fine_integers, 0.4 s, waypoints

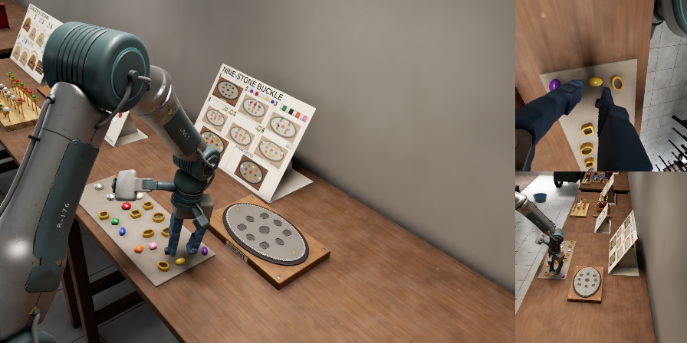R 494 134 41, -17 12 -98, -79 58 21, 29. Base. Camera -77 -452 785, 71 46 -54, 58 -81 7
49435,13381,4106,13713,-26972,-2790,2883,0,0,0

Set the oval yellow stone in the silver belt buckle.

48712,13146,1880,13706,-26967,-2792,2883,36,-39,0
